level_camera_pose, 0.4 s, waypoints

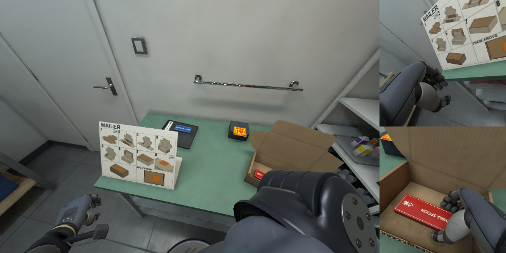R 433 614 274, -33 92 21, 54 0 84, 59, tips 15 9 125, 21 83 125, 4 83 125, -13 84 122, -27 86 109. L -331 519 139, -9 97 22, 37 24 -90, 18, tips 15 -30 124, 21 -63 125, 4 -63 125, -12 -64 122, -27 -66 109. Base. Head -34 42. Camera 1441, 0 67 75, 100 0 0
R608653318467592521554500584059t500500500i500500500m500500500r500500500l500500500 L417630285491597522537524410018t500500500i500500500m500500500r500500500l500500500 B500500500 E500500

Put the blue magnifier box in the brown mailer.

R607633318475592531557488581059t500501500i500501500m500501500r500501500l500501500 L417630285491597522537524410019r500499500
